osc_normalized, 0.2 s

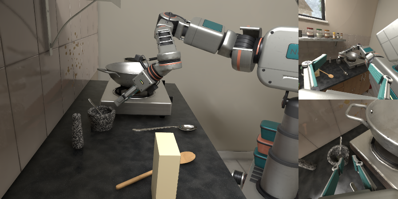R 502 -632 116, 13 -71 -69, -98 -19 0, 32. L 329 90 503, 9 -99 -7, -99 -8 -12, 144. Camera 1188 -79 429, -81 -49 -33, -54 84 6

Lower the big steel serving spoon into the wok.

[-0.137, 0.240, -0.040, 0.126, 0.032, 0.157, 0.56, 0.000, 0.000, 0.000, 0.000, 0.000, 0.000, -1.00]
